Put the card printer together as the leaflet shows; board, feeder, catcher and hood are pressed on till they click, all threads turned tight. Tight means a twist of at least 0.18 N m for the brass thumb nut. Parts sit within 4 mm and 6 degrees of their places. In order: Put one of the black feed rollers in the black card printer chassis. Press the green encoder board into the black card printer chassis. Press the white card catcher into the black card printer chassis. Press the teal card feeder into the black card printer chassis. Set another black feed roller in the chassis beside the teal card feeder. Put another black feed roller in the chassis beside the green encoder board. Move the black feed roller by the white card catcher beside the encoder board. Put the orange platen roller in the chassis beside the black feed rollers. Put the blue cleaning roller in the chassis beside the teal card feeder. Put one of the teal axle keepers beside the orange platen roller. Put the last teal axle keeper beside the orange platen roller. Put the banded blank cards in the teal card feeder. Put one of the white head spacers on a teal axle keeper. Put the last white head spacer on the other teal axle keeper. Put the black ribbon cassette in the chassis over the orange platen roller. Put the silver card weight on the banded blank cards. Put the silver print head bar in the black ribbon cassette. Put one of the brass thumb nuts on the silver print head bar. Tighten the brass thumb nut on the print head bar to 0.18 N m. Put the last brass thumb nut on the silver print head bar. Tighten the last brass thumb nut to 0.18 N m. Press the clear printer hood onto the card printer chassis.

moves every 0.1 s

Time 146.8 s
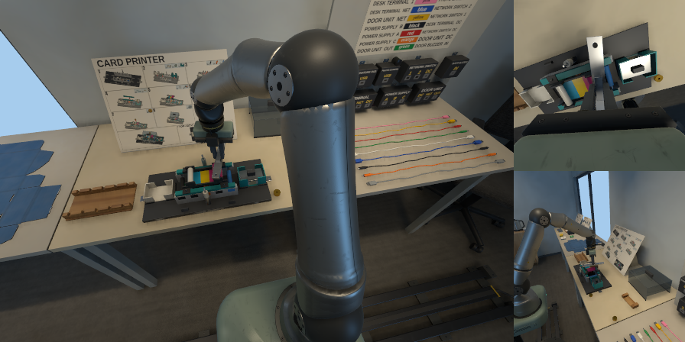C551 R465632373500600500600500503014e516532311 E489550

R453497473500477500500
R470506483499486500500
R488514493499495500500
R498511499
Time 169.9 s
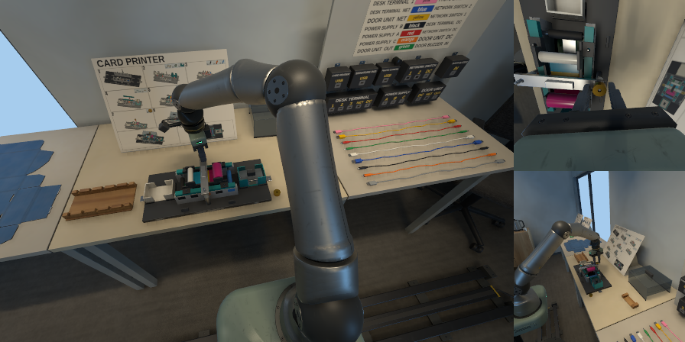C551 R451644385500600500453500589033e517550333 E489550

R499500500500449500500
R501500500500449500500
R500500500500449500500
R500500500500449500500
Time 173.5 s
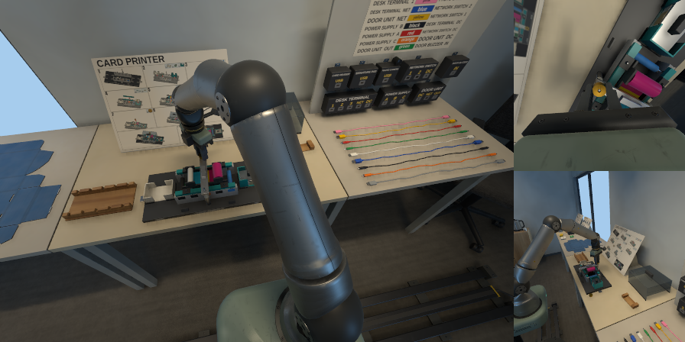C551 R451644385500600500573500431023e498544319 E489550

R500499499500551500500
R500499500500551500500
R500499500500551500500
R500499500500551500500
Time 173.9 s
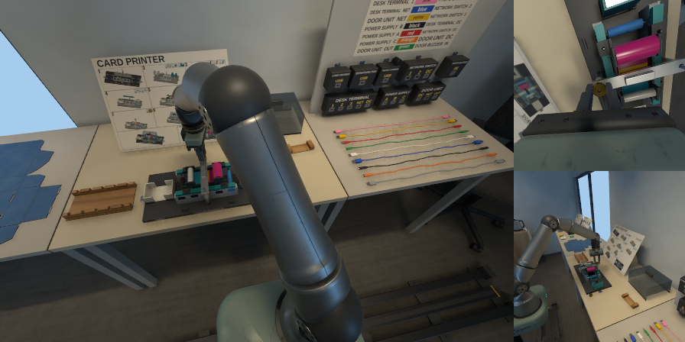C551 R451644385500600500492500400023e493544316 E489550

R500499500500551500500
R500499500500539500500
R500499500500518500500
hold
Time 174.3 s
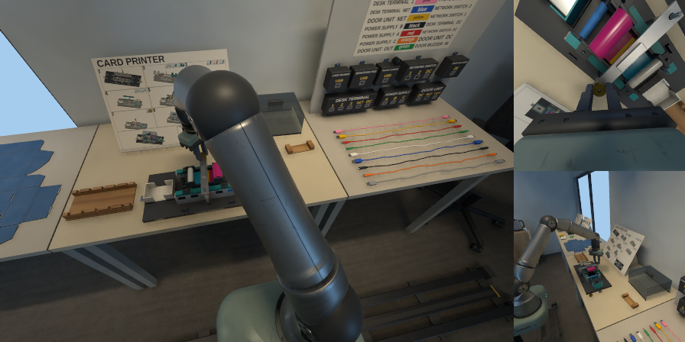C551 R451644385500600500449500414023e489544313 E489550

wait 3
R499499500
R499498500
hold
hold
R499498500500500500510
hold
hold
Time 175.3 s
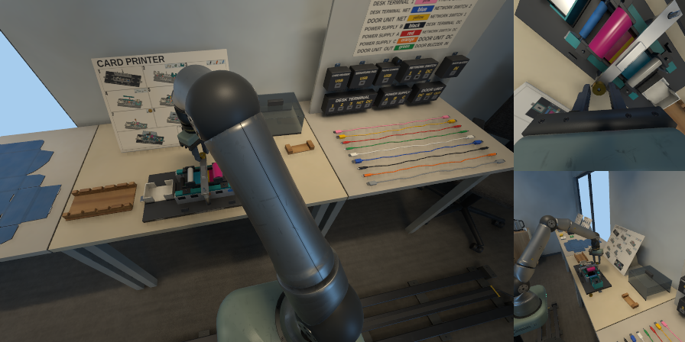C551 R450643385500600500449500414033e489544313 E489550

hold
R500501500500488500500
R500500500500467500500
R501500500500454500500
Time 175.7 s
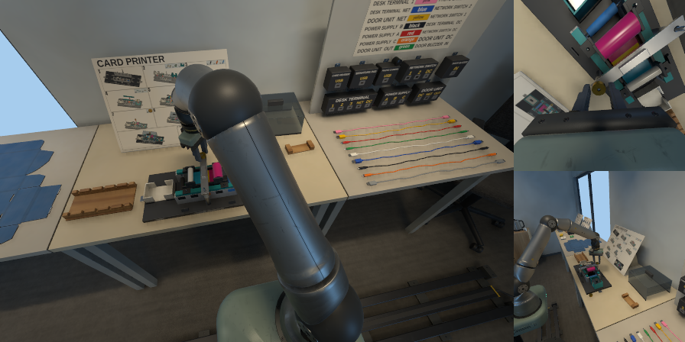C551 R450643385500600500471500404033e491544314 E489550

R500500500500450500500
R500500500500449500500
R500500500500449500500
R500500500500449500500
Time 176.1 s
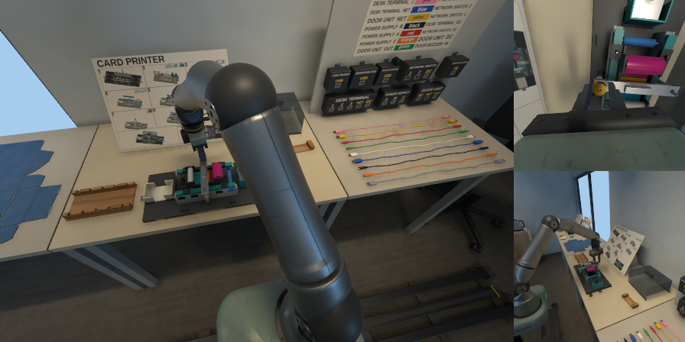C551 R450643385500600500547500412033e496544318 E489550

R500500500500449500500
R501500500500450500500e514501510
R501501500500450500500
R500501500500449500500
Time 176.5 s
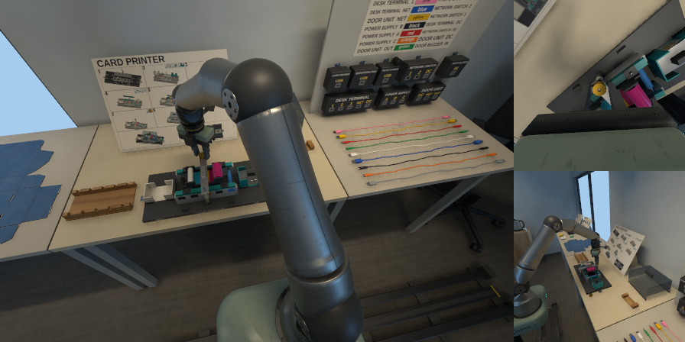C551 R451643385500600500596500470033e501544321 E489550

R499500499500449500500
R500499500500449500500
R500500500500449500500
R500500500500450500500
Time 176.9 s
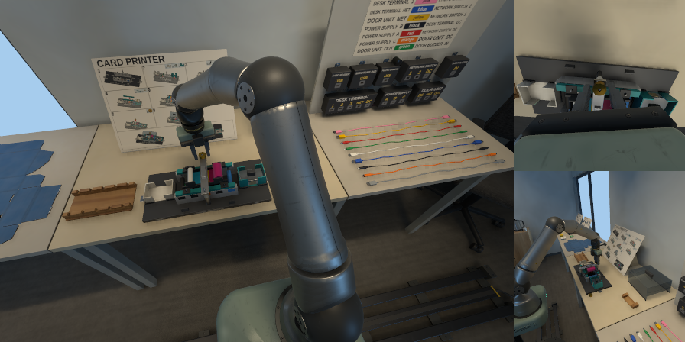C551 R450643385500600500592500538033e506545325 E489550

R500500500500450500500
R500500501501449500500
R500500500501449500500
R500500500500450499500e513507511
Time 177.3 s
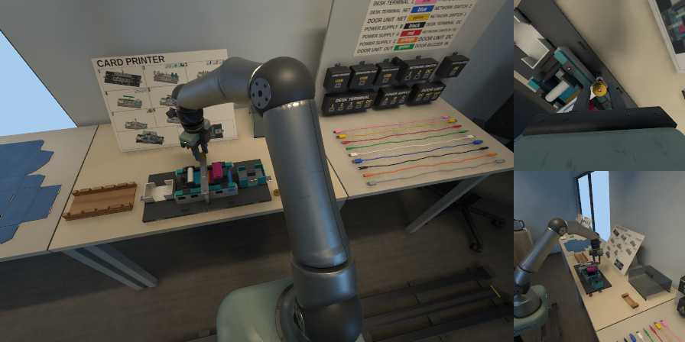C551 R450643385499600500529500596033e511546329 E489550

R500500500500450499500
R500501500500449500500
R500500499500449500500
R500500500500449500500
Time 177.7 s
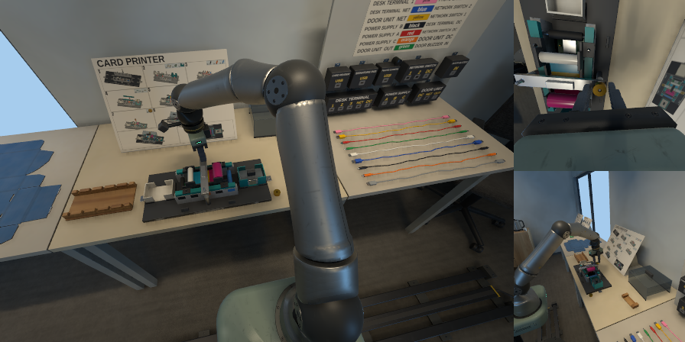C551 R450643384500600500453500588033e516550333 E489550

R500500501500449500500
R500500500500450500500
R500501500500450500500
R500500500500449500500
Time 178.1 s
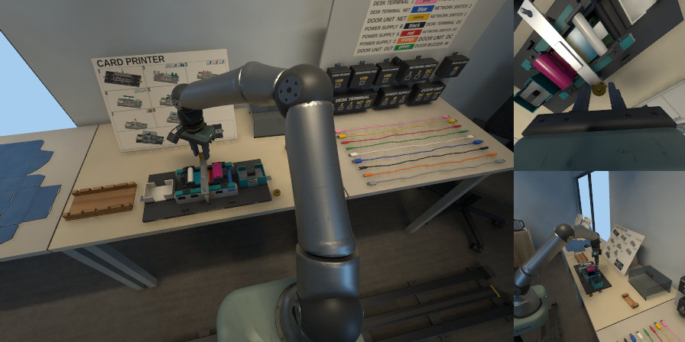C551 R450643385500600500404500529033e521553337 E489550

R500500500500449500500e513512511
R500500500500461500500
R501500500500482500500
R500500500
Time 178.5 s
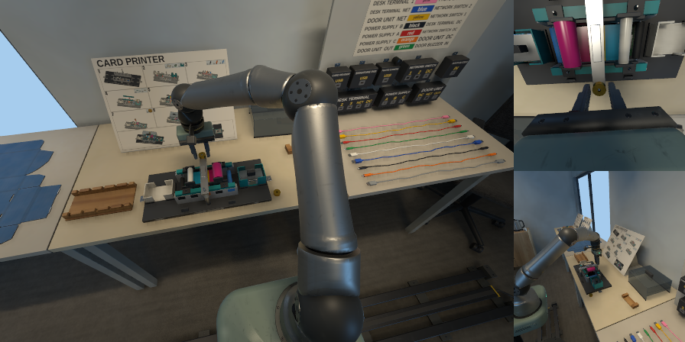C551 R451643385500600500403500475033e525557341 E489550

hold
R500500500500501500467
hold
R500500500500500500500
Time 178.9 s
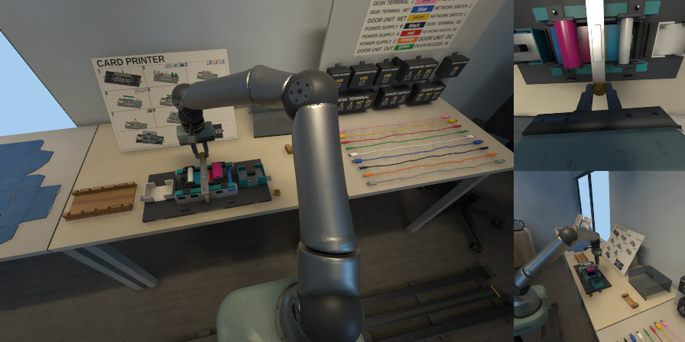C551 R451643385500600500403500475023e525557341 E489550

hold
R500500500500512500500
R500500500500532500500
R500500500500546500500
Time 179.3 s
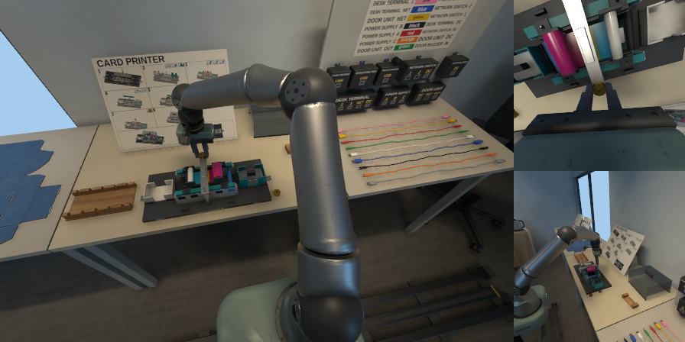C551 R451643385500600500400500498023e523555339 E489550

R500500500500551500500
R500500500500551500500
R500500500500551500500
R500500500500550500500
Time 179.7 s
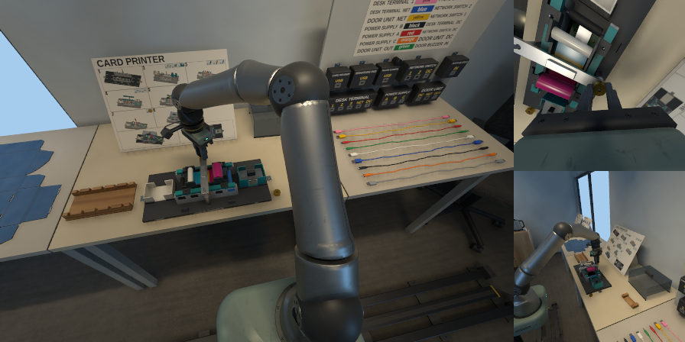C551 R451643385500600500435500576023e518551335 E489550

R500500500500550500500e491494492
R500500500500551500500
R500500500500551500500
R500500500500551500500
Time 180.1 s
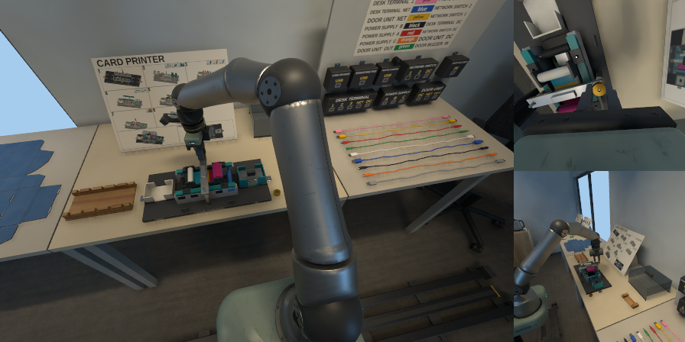C551 R451643385500600500508500600023e513548331 E489550

R500500500500550500500
R500500500500550500500
R500500500500551500500
R500500500500551500500
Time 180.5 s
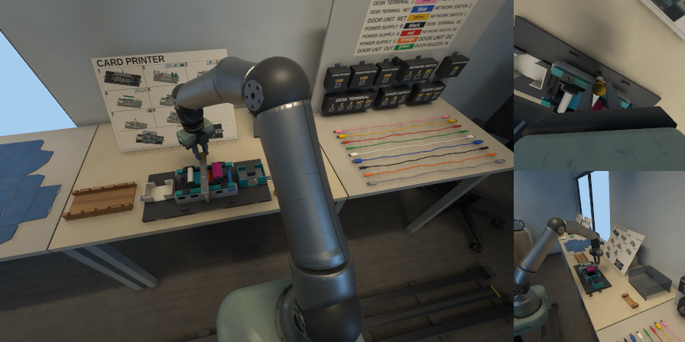C551 R451643385500600500576500565023e508546327 E489550

R500500500500551500500
R500500500500551500500
R500500500500551500500
R500500500500550500500e492498494
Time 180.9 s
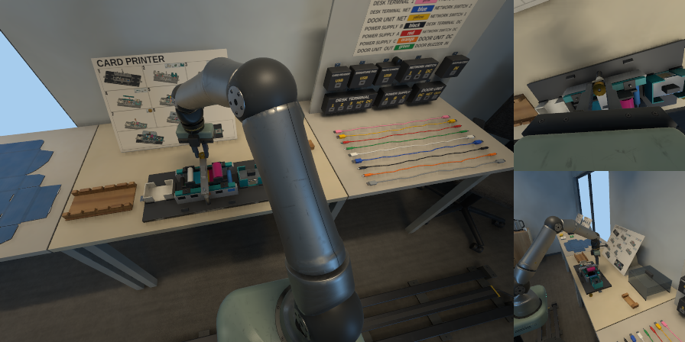C551 R451643385500600500600500493023e503544323 E489550

R500500500500550500500
R500500500500551500500
R499500500500551500500
R499500500500551500500
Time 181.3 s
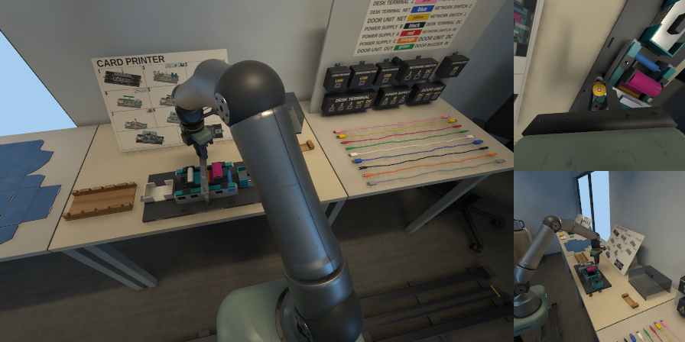C551 R451643385500600500572500431023e498544319 E489550

R499500500500550500500
R499500500500550500500
R499499500500551500500
R499499500500551500500
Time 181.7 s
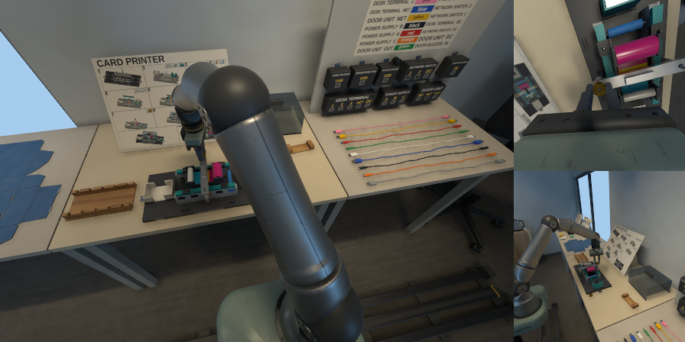C551 R451643385500600500493500400023e493544316 E489550

R499499500500551500500
R499499500500539500500
R499499500500518500500
hold
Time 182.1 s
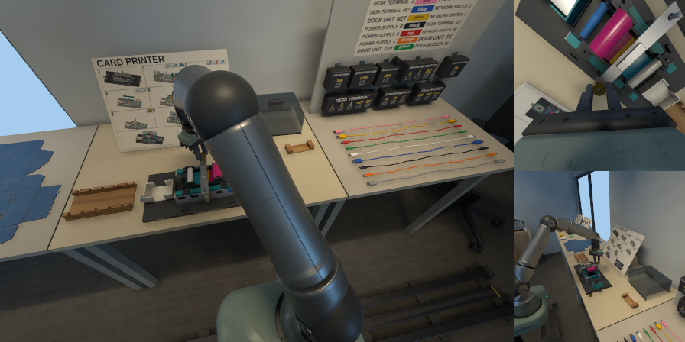C551 R451643385500600500449500414023e489544313 E489550

hold
R499499500500499500510
hold
hold
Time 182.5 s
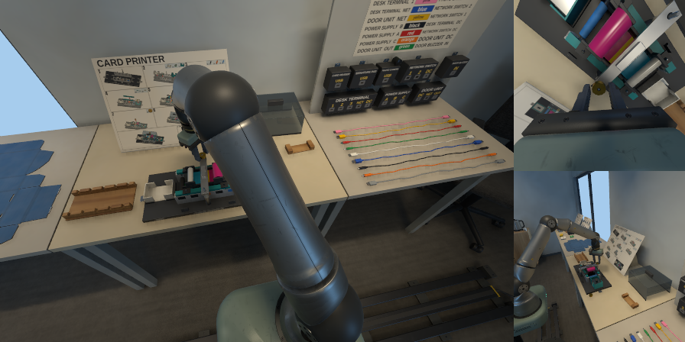C551 R450643385500600500450500414033e489544313 E489550

hold
R501500500500496500500
R501500500500478500500
R500500500500459500500
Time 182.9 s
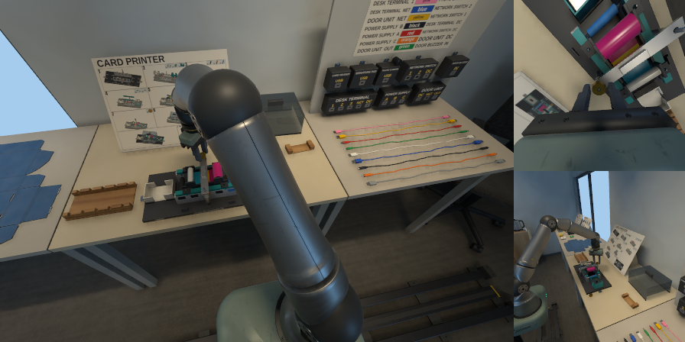C551 R451643385500600500471500404033e490544314 E489550

R500501500500451500500
R500501500500449500500
R500500500500449500500e515499509
R500500500500449500500
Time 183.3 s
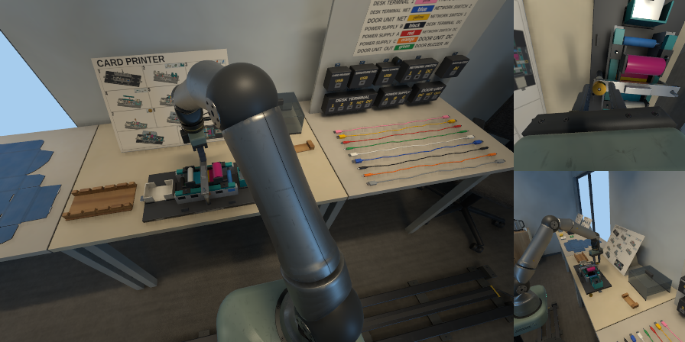C551 R450643385500600500547500412033e495544317 E489550

R500500500500450500500
R500500500500449500500
R501500500500449500500
R500500500500450500500
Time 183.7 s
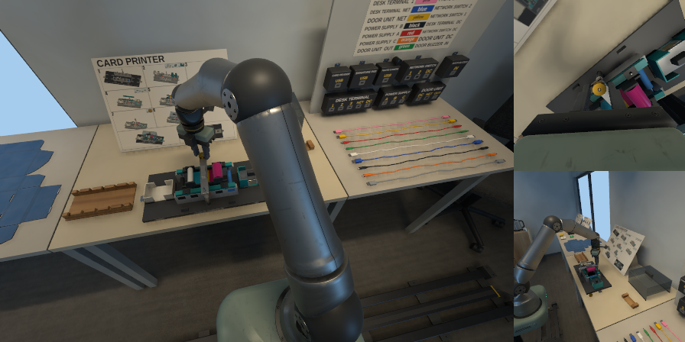C551 R451643385500600500596500471033e501544321 E489550

R500500500500450500500
R500500500500449500500
R500500500500449500500
R500500500500449499500
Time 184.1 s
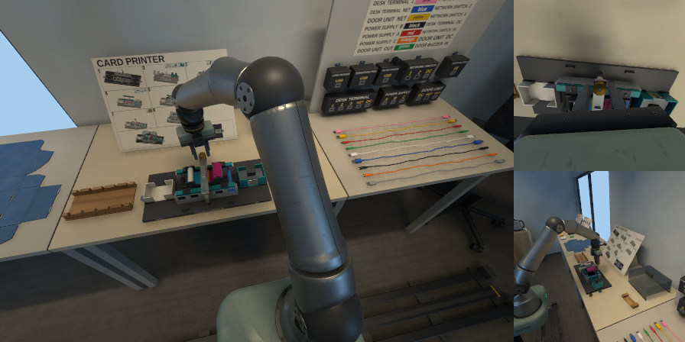C551 R450643385499600500592500538033e505545324 E489550

R500500500500449499500
R500500500500450500500
R500500500500450500500e515505511
R500500500500449500500
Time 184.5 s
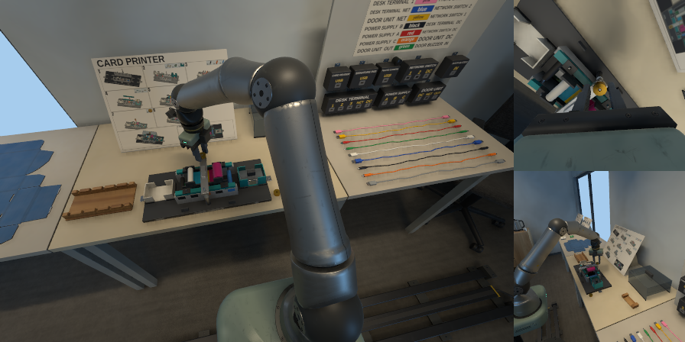C551 R450643385500600500529500596033e511547329 E489550

R500500500500449500500
R500501500500450500500
R500501500500450500500
R500500500500449500500
